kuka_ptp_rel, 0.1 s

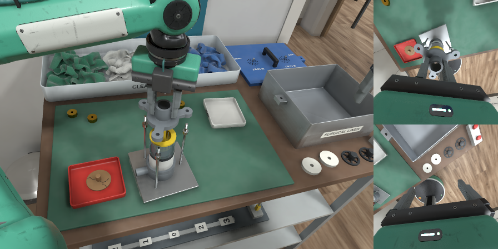R joints 107 44 -88 100 -75 102 -122, 570 -221 259, 0 0 -100, 0 -100 0, 110. L joints 105 56 -85 121 106 -100 -114, 465 244 223, 0 -1 -100, -1 -100 1, 33. Torso joints 590. Base. Camera 77 190 591, 70 1 -72, 13 -98 12

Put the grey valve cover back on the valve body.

R: PTP_REL {A1 0.00, A2 0.05, A3 0.01, A4 0.04, A5 0.00, A6 -0.01, A7 -0.01}
L: PTP_REL {A1 -0.21, A2 -0.06, A3 -0.10, A4 0.20, A5 -0.23, A6 0.22, A7 0.21}
L: GRIP(23.5)
